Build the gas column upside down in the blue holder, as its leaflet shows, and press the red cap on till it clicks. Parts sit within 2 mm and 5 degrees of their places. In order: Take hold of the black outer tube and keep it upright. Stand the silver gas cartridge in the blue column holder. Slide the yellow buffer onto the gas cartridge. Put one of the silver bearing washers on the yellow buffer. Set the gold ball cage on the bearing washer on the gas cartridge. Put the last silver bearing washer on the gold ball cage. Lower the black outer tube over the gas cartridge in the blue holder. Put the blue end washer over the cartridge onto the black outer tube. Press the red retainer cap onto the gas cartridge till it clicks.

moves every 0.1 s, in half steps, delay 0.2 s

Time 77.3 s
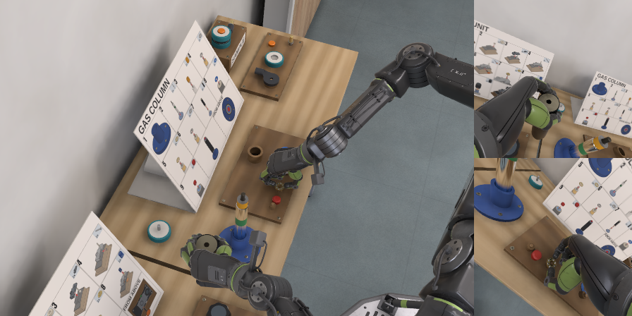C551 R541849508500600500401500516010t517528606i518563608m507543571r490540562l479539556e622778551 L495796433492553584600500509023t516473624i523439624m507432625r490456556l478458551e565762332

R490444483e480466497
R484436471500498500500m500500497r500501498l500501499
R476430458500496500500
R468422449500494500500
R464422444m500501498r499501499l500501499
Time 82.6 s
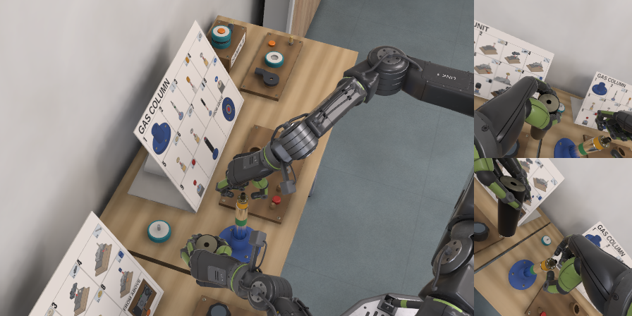C551 R514805467500600500400500504022t516521606i516573608m507543574r490540565l478540558e593755522 L495796433492553584600500509023t515474624i523439624m505432625r490456556l478458551e565762332

R531494550500508500500
R540522567500510500500l501499501
R544546575500512500500e538520560
R546554576500512500500e540522557
R546554576500512500500
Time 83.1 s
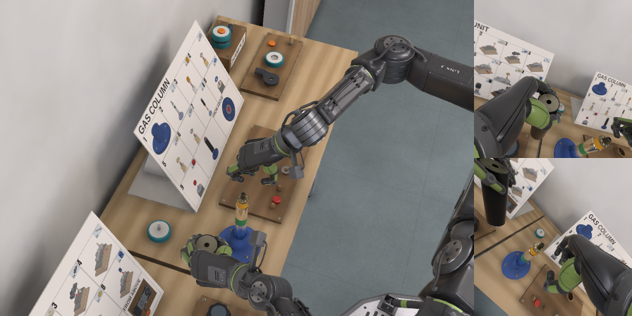C551 R521806479500600500401500511022t516521606i516573608m507543574r490540566l478540559e598755531 L495796433492553584600500509023t515474624i523439624m505432625r490456556l478458551e565762332

R546556576500512500500
R546554576500512500500
R548554577500512500500
R548556577500512500500e552522541
R544554575500512500500 Lt496477493
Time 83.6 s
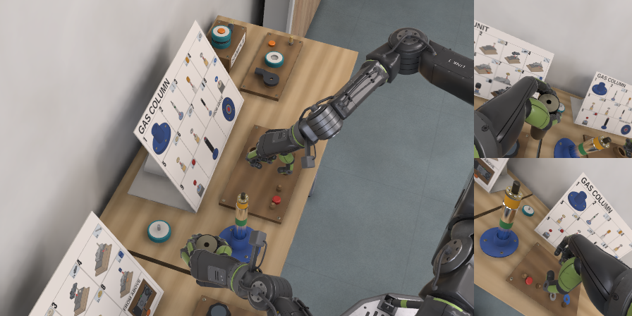C551 R532820498499600500402499521022t516521606i516573608m507543574r490540566l479540559e612763547 L495796433492553584600500509023t515474624i523439624m505432625r490456556l478458551e565762332

R542554571500510500500
R540554564500510500500
R532552551501508498500
R521544533500504500500
R513534517500502500500
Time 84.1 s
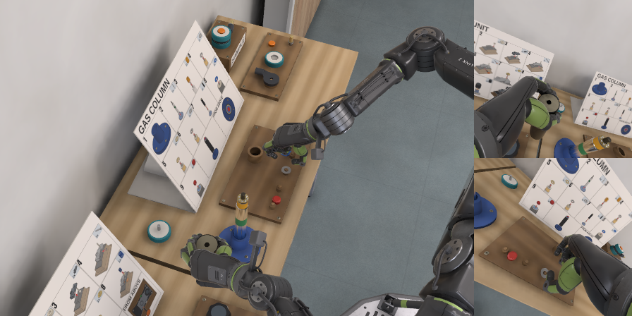C551 R544837519500600500405500532022t516521606i516573608m507543574r490540566l479539559e627770557 L495796433492553584600500509024t514474624i523439624m505432625r490456556l478458551e565762332

R505520506
R502510501e492498497
Re496496499
hold
hold
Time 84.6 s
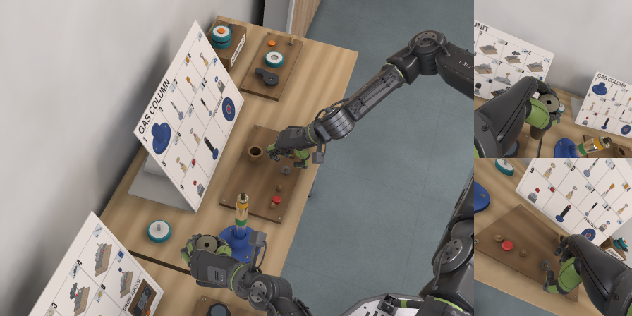C551 R546844522500600500406500533022t516521606i516573608m507543574r490540566l479540559e630773557 L495796433492553584600500509024t514474624i523439624m505432625r490456556l478458551e565762331

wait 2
R503504500
R502512497 Lt498476492m500515493
R502520497
R503524500
R503520500
